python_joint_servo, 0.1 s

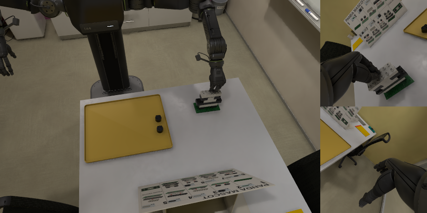R joints 27 107 -7 128 93 -66 38, 409 -352 1058, 0 0 -100, 100 0 0, 81, tips 13 -10 103, 18 89 104, 3 90 105, -11 90 102, -24 88 86. L joints 107 74 -118 81 93 -43 5, 566 483 893, 0 0 -100, -100 3 0, 0, tips 12 -36 104, 20 -40 105, 5 -42 105, -8 -35 48, -18 -34 44. Torso joints 639. Base. Camera 1183 98 1709, -57 12 -81, 20 98 1
right.servo_j([0.465, 1.873, -0.118, 2.230, 1.631, -1.151, 0.656])
right.gripper.move(0.081)
right.move_thumb(0.013, -0.010, 0.103)
right.move_index(0.018, 0.089, 0.104)
right.move_middle(0.003, 0.090, 0.105)
right.move_ring(-0.011, 0.090, 0.102)
right.move_little(-0.024, 0.088, 0.086)
left.servo_j([1.872, 1.288, -2.056, 1.416, 1.630, -0.746, 0.093])
left.gripper.move(0.000)
left.move_thumb(0.012, -0.036, 0.104)
left.move_index(0.020, -0.040, 0.105)
left.move_middle(0.005, -0.042, 0.105)
left.move_ring(-0.008, -0.035, 0.048)
left.move_little(-0.018, -0.034, 0.044)
torso.move(0.639)
base.move(0.000, 0.000, 0.000)

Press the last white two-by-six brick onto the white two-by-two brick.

right.servo_j([0.466, 1.873, -0.119, 2.230, 1.631, -1.151, 0.656])
left.servo_j([1.854, 1.283, -2.059, 1.408, 1.632, -0.725, 0.091])
left.move_thumb(0.013, -0.038, 0.103)
left.move_index(0.019, -0.039, 0.105)
left.move_middle(0.005, -0.041, 0.104)
left.move_ring(-0.008, -0.035, 0.050)
left.move_little(-0.018, -0.034, 0.045)
